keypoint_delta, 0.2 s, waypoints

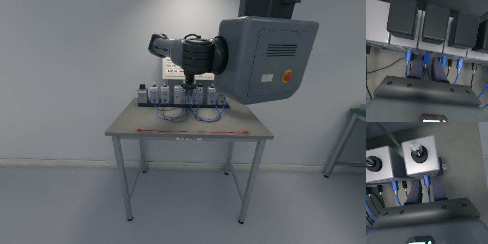R 321 379 1280, 1 87 49, 100 0 -1, 28. L 53 378 1284, 1 86 50, 100 0 -2, 26. Base. Camera 504, 1 44 90, 100 -2 0

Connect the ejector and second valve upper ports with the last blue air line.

R500501500503498501494499501 L499500500495499502504499501 B500500500
